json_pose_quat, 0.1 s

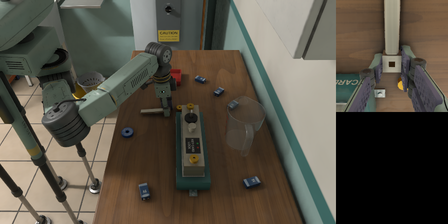R 638 -3 24, 9 1 -100, -8 100 0, 25. Base. Camera 730 -742 702, -9 73 -68, 99 10 -2
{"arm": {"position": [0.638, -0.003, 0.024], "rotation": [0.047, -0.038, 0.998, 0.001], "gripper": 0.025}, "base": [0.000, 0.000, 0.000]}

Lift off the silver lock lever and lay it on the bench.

{"arm": {"gripper": 0.040}}
